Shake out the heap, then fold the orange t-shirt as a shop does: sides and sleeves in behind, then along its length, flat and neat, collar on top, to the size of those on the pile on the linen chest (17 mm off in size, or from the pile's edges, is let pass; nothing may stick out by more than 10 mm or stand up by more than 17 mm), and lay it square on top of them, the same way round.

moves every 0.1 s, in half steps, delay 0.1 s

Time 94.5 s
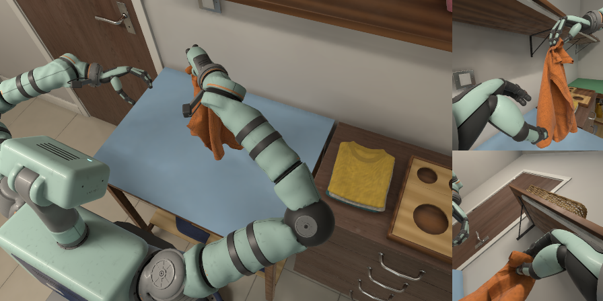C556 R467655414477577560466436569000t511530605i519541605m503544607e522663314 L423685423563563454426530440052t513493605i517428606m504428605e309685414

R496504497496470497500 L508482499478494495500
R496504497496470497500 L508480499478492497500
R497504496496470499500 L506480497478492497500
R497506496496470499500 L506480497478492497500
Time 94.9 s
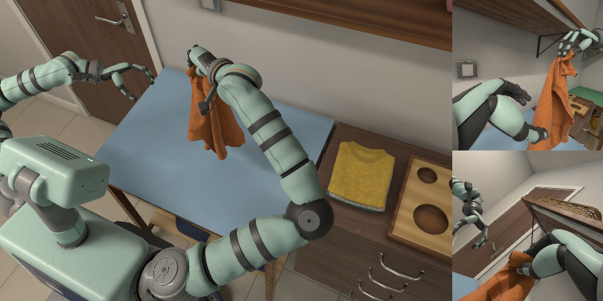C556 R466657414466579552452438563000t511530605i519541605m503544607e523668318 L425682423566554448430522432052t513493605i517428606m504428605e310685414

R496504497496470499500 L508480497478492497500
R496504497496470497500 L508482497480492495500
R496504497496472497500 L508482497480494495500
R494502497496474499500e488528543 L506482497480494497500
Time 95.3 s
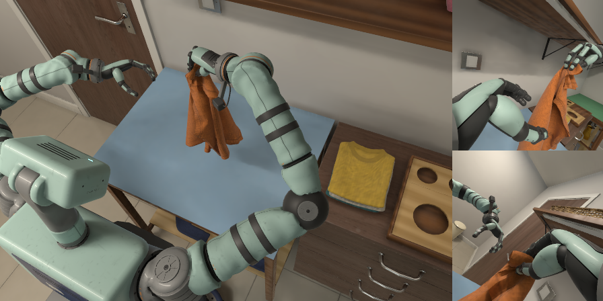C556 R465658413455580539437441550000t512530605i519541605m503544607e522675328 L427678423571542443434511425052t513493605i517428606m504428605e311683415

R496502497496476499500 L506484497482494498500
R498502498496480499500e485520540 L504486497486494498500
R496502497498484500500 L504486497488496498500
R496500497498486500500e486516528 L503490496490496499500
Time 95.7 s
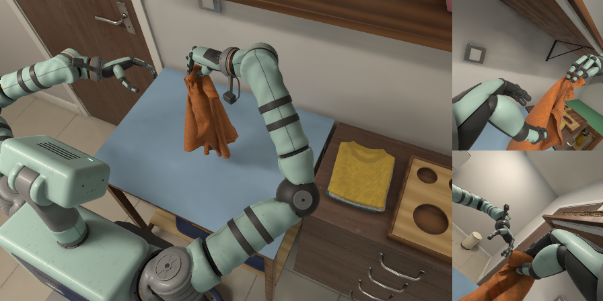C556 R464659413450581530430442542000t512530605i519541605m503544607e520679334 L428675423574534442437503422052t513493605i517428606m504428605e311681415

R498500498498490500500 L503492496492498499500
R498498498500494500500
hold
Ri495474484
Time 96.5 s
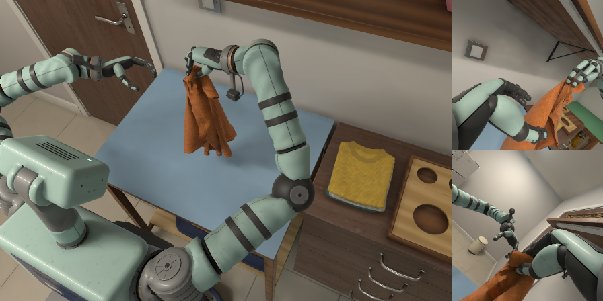C556 R464660413449582526428442538000t512530605i518542605m503544607e518681338 L429674423575531441438500421052t513493605i517428606m504428605e312680415

hold
hold
hold
hold
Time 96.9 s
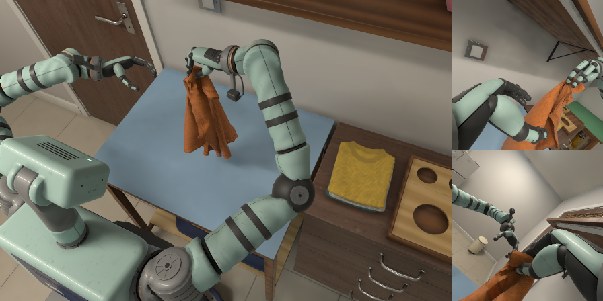C556 R464660413449582526428442538000t512530605i518542605m503544607e518681338 L429674423575531441438500421052t513493605i517428606m504428605e312680415

hold
R498496498e497506508 L497498496504500499500t500498500i500502500m500502500
R498496500e494510513 L495500495508502499500t500496500i500501500m500501500e500502500
R498498502e494510513 L495502495510506501500t500489500i500505500m500504500
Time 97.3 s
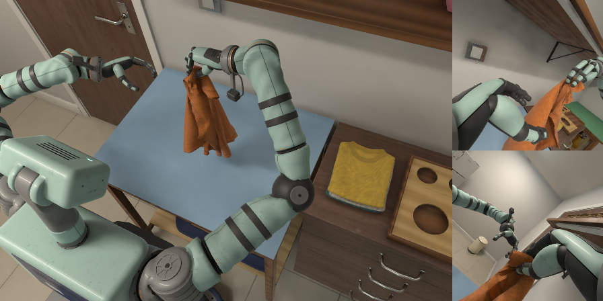C556 R464660413449582526428442538000t512530605i518542605m503544607e518682339 L428674423574533442438502422050t513492605i517429606m504429605e311681415

R496496499e492510515 L493500495512506502500t500498500i500500499m500501500
R496496499e492510515 L491502493514508502500t500502500i500500499
R496496499e492506513 L489502490516508502500t500505500i500499500
R494500501e492510515 L489506492518508504500
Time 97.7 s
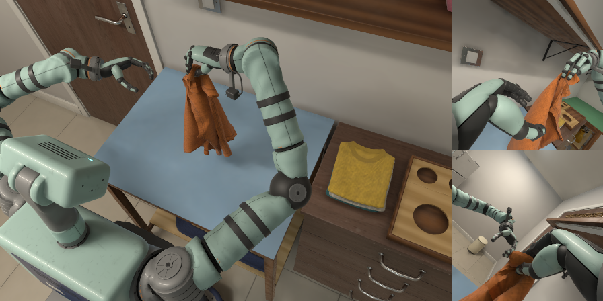C556 R463660414449582526428442538000t512530605i518542605m503544607e517683341 L426675422571539441434508425046t513489605i517430605m504430605e311681414

R496498503e492506513 L491504493520510505500
R495498505e492504511 L491506493520512503500
R496496503e492500511 L489506490522512503500
R494496503 L487506488526512503500
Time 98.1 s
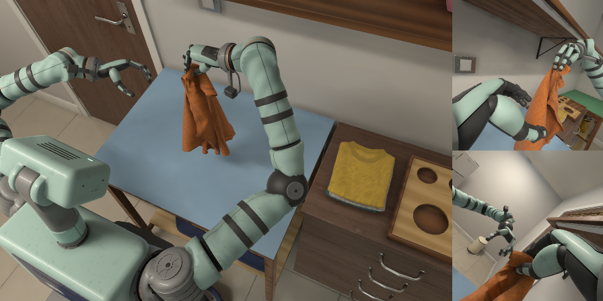C556 R462660415449582526428442538000t512530605i518542605m503544607e516685343 L424678421566549443428517433048t513491605i517430605m504430605e310683414

R494496503 L487506488526514503500
R494498503 L489508488526514503500
R493498505 L489508488528514504500
R495496505 L489510488527514506500
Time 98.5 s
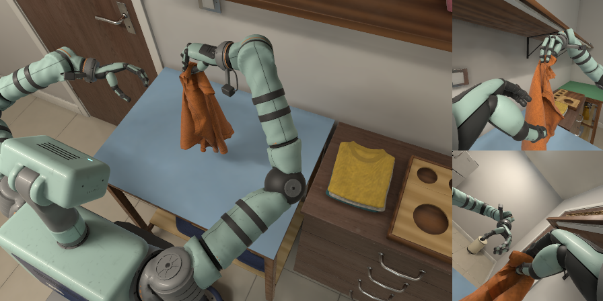C556 R461660417449582526428442538000t512530605i518542605m503544607e515684345 L421680419559562448421528445048t513491605i517430605m504430605e309684414

R495496505 L491510489526516505500
R493496505 L491508489526516503500
R493498505500502498500 L491508489528514504500
R494498503 L493508489528514504500
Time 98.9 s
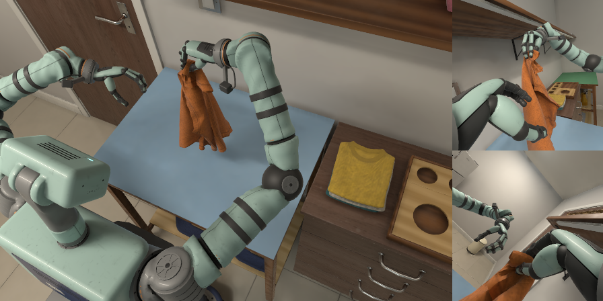C556 R459660419449582526427443538000t512530605i518542605m503544607e513684346 L419684417550575457414535463048t513491605i517430605m504430605e310686415

R494496503 L495508489528514504500
R493496505 L495510489526514503500
R493498505 L495510489526514505500
R495498505 L495508491527514506500
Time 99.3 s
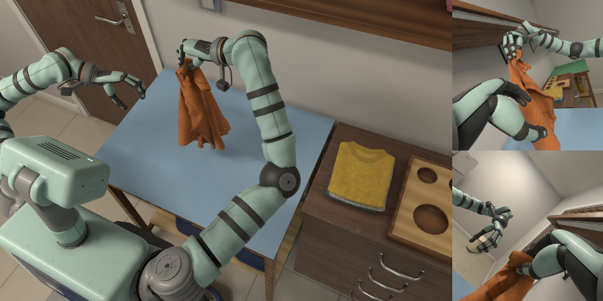C556 R458660420450582527427443538000t512530605i518542605m503544607e512683348 L418686416544583467410539478048t513491605i517430605m504430605e310687415

R495496505 L497508492528514504500
R493496505 L497510490528514504500
R493496505 L497510490528514504500
R493496505 L499510492526514503500
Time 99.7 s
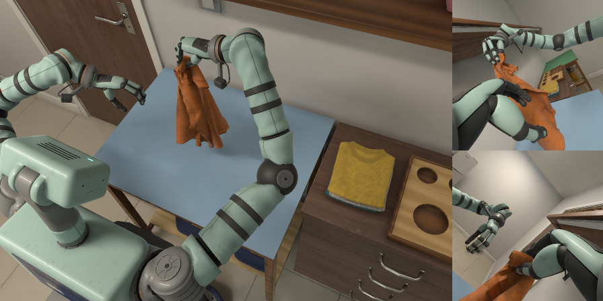C556 R457660422450582527427443539000t512530605i518542605m503544607e511683349 L417689415539590481408538496048t513491605i517430605m504430605e311687416

R493498505 L499510494526514503500
R493498505 L499510494526514501500
R494496503 L499512494524516499500
R494496503 L501512494523518495500
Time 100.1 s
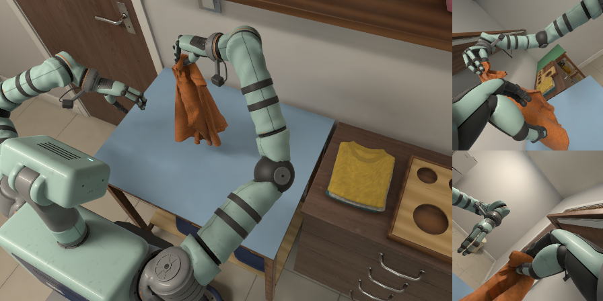C556 R455660424450582527427443539000t512530605i518542605m503544607e509683351 L416692415536593495408536514048t513491605i517430605m504430605e313688417

R495496505 L501512494523520493500e500516502
R495496505 L501512494523520491500e504518503
R493496505 L501512492521520491500
R493498505 L503512492521520493500
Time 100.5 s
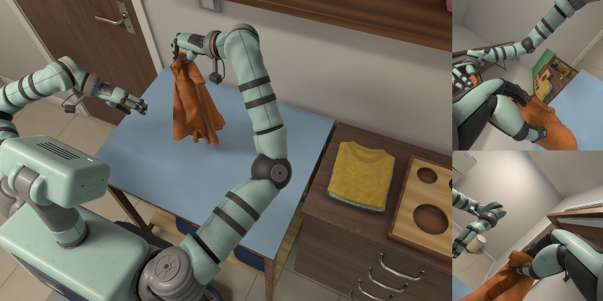C556 R454660426450582527427443539000t512530605i518542605m503544607e507682352 L417696414542590507415537536048t513491605i517430605m504430605e313693417

R493496505 L505510495521518493500
R493498505 L505512493521518491500
R493498505 L505512491521520491500
R493496505 L505514491523520491500
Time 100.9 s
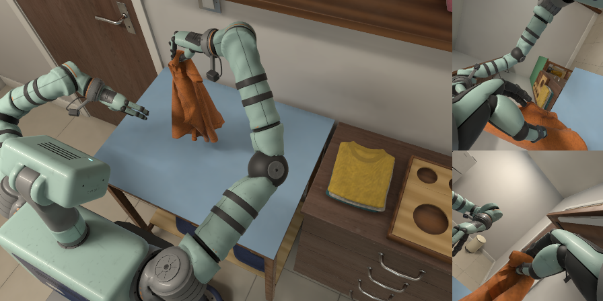C556 R453660428450582527427443538000t512530605i518542605m503544607e506682354 L418699414549586514422536552048t513491605i517430605m504430605e313697418

R495496505 L507514493523520493500
R493498505 L507512491521520493500
R493498505 L509512491521520491500
R494496503 L509514491521520491500
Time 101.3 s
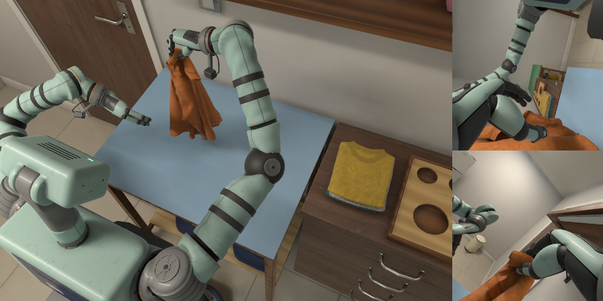C556 R451660430450582527427443539000t512530605i518542605m503544607e504681355 L420702413557580520434530569048t513491605i517430605m504430605e316703419

R494496503 L509514491521518493500
R493496505 L511512491521518493500
R495496505 L511512491521520491500
R495498505 L511512493521518493500
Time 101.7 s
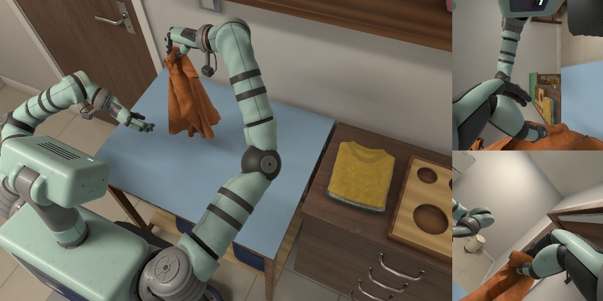C556 R450660432450582527427443538000t512530605i518542605m503544607e502681357 L422705412565572523447521582048t513491605i517430605m504430605e319710420

R496498503 L511512493519516492500
R496496503 L511510493517516492500
R494496503 L509510493517514494500
R494496501 L509508493515512496500
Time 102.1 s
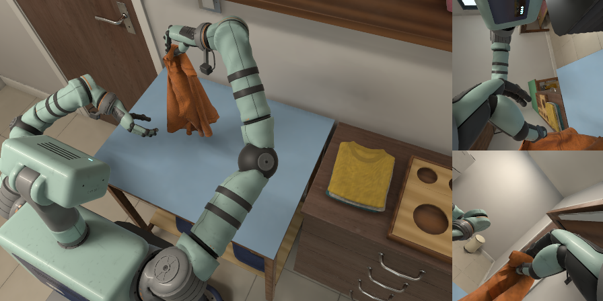C556 R449660434450582527427443539000t512530605i518542605m503544607e500680358 L425708411572565524459512591048t513491605i517430605m504430605e322715420

R496496501 L509506493513512496500
R498498502 L509506495513510496500
R498498500 L507506495511510495500
R498496500 L506504497508508497500
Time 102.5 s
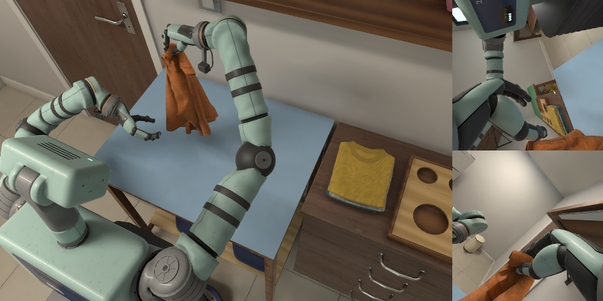C556 R448660435450582527427443539000t512530605i518542605m503544607e499680359 L427711410577559524468503595048t513491605i517430605m504430605e325719420

L504502497506506497500
hold
L501498496502500500500
hold
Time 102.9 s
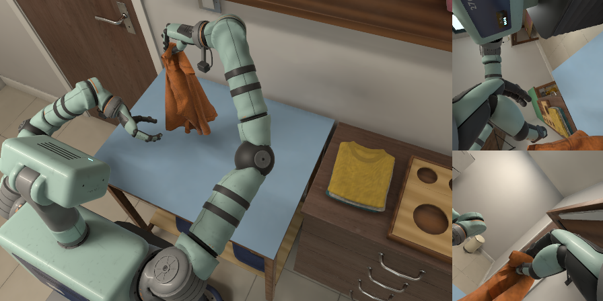C556 R447660435450582527427443539000t512530605i518542605m503544607e498679359 L428711410579557523471501596048t513491605i517430605m504430605e326720420

hold
hold
hold
L506502499502498498500t500497500i500502500m500503500
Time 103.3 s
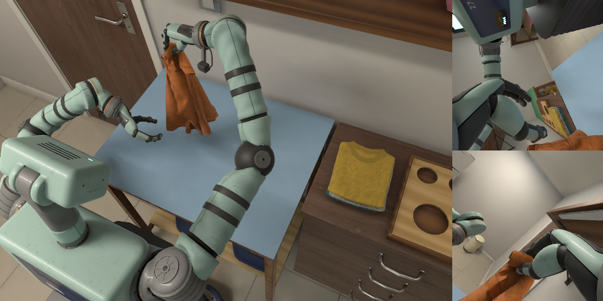C556 R448660435450582527427443539000t512530605i518542605m503544607e498679359 L428711410578557524471500596048t513491605i517430605m504430605e326720420

L512510502503494496500t500495500i500505500m500505500
L518518504503488494500t500495500m500505500
L521522507503486490500t500496500i500505500m500505500
L525524507505484491500t500496500m500501500
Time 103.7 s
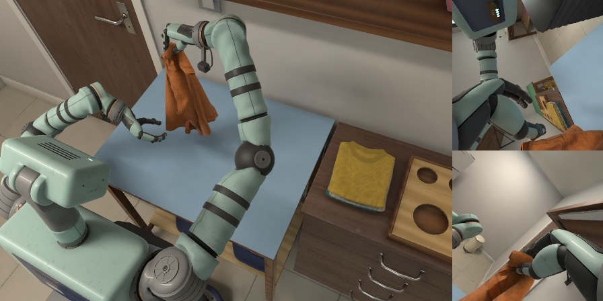C556 R448660435450582527427443539000t512530605i518542605m503544607e498679359 L431715411579554530465500594039t513487605i517435605m504435605e327723420

L529524508505482491500t501486498i500509499m500505499
L529522510505482491500t500499500i500502500m500501500
L529522512505484491500t500502500i500499500m500501500
L531520512505484491500
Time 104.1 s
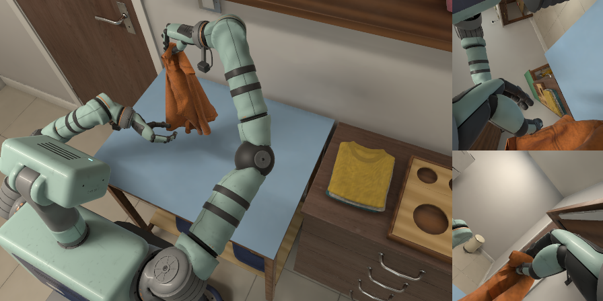C556 R448660435450582527427443539000t512530605i518542605m503544607e498679359 L438721415578546543452499588030t513481604i517439605m504438605e331732417

L531516512505482491500
L530514514505488493500
L530512514503494496500
L532510516500496498500
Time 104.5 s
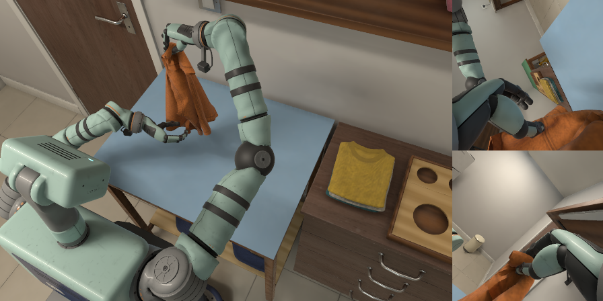C556 R448660435450582527427443539000t512530605i518542605m503544607e498679359 L444724419576541551445500583033t513484604i517438605m504438605e335737415

L532508518
L532506518
L528504516
L522502513
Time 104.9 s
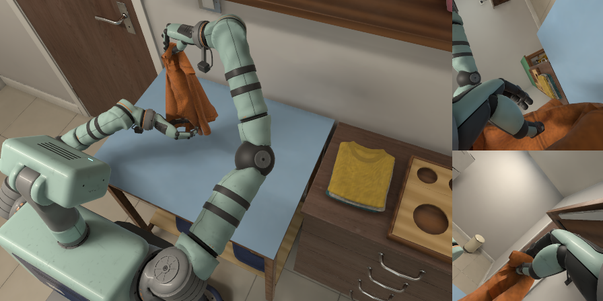C556 R448660435450582527427443539000t512530605i518542605m503544607e498679359 L452727424575541551444500583034t513484604i517438605m504438605e342739415

L517498508
L508498503
hold
hold
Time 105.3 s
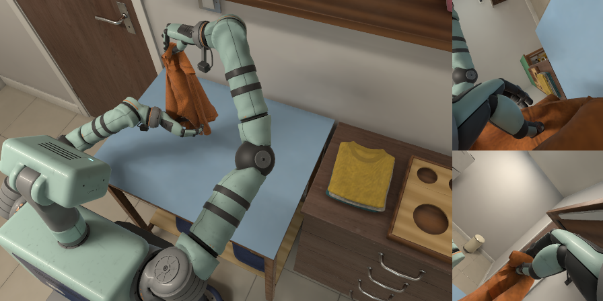C556 R448660435450582527427443539000t512530605i518542605m503544607e499679359 L454727425575541552444500583034t513484604i517438605m504438605e345739416

R498498498
Lt500497500i500503500m500503500
L500496498t500495500i500505500m500505500
L502496500i500505500
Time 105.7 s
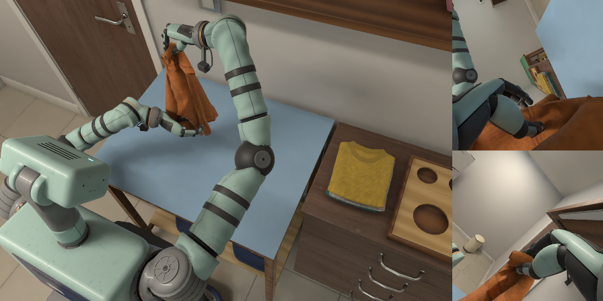C556 R448660436450582527427443539000t512530605i518542605m503544607e498679359 L454727425575541552444500583029t513482604i517440605m504440605e345739416

Lt500496500i500505500m500505500
L502496498t500496500i500505500m500505500
L502496500t500496500i500505500m500505500
Lt500496500i500505500m500505500
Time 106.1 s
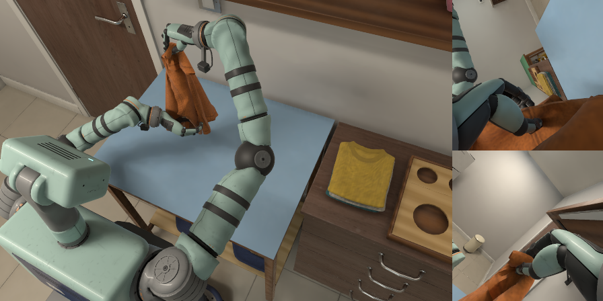C556 R447660436450582527427443539000t512530605i518542605m503544607e498679359 L455727426575541552444500583018t513477605i517446605m504446605e345738416

Lt500496500i500505500m500505500
Lt500496500i500506500m500505500
Lt499495500i500506500m500505500
Lt499495500i500506500m500505500
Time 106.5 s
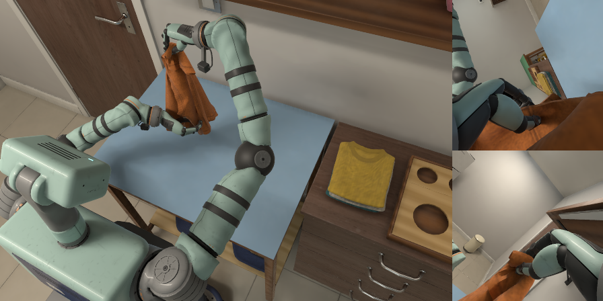C556 R448660436450582527427443539000t512530605i518542605m503544607e498679359 L455727426575541552444500583009t513473605i517452606m504451605e345738416

Lt500495500i500506500m500505500
Lt500495500i500506499m500505500
Lt500494500i500507498m500505500
Lt500493499m500506499
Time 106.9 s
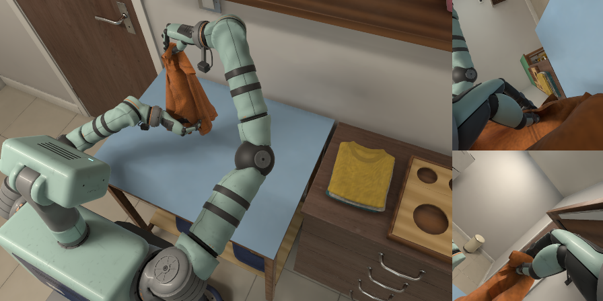C556 R448660436450582527427443539000t512530605i518542605m503544607e498679359 L455727426575541552444500583000t512470606i518457606m504456606e345738416

Lt501489496i499507497m500504497
Lt503474489i498517492m500510494
Lt505463480i496525486m501514492
Lt506461477i496527484m502515492
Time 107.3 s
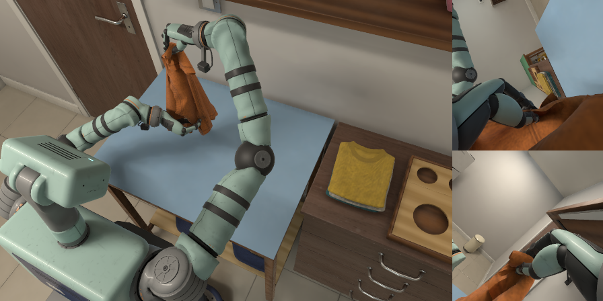C556 R448660436450582527427443539000t512530605i518542605m503544607e498679359 L455727426575541552444500583000t512468605i517458605m501458606e345738416

Lm503513492
hold
Lm501514491
hold
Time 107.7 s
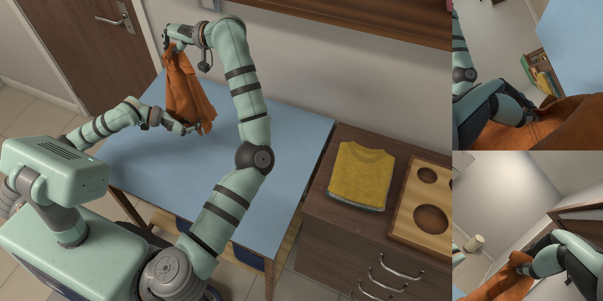C556 R447660436450582527427443539000t512530605i518542605m503544607e498679359 L455727426575541552444500583000t513468605i518459605m504458606e345738416

hold
hold
hold
hold
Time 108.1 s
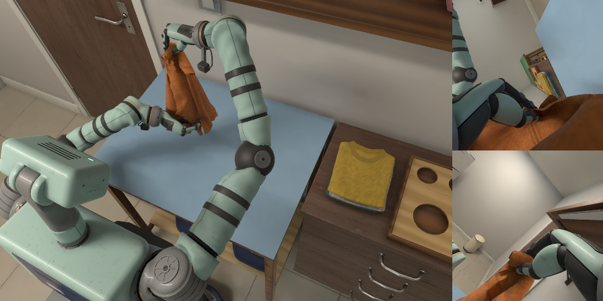C556 R448660436450582527427443539000t512530605i518542605m503544607e498679359 L455727426575541552444500583000t513468605i518459605m504458606e345738416

hold
hold
hold
hold
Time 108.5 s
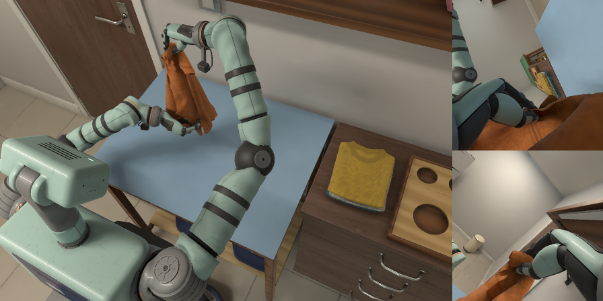C556 R448660436450582527427443539000t512530605i518542605m503544607e498679359 L455727426575541552444500583000t513468605i518459605m504458606e345738416

R507496493 L489492488498498502500
R515496490500502500500 L479484477494498503500e490498501
R524496487 L468478467489498505500
R530496484500504500500 L461472462487496506500
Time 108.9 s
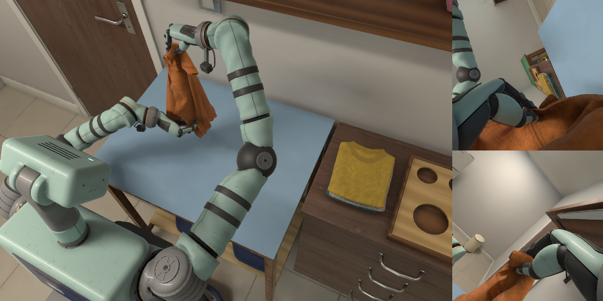C556 R450660435450582527428443539000t512530605i518542605m503544607e500680358 L452725423574544551443502582000t513468605i518458605m504458606e344738416

R533496482500504500500 L455464458485494508500
R537496483500504500500 L452458455483496510500
R537498483500506500500 L453454457481496510500
R537498483500506500500 L457452462481494510500
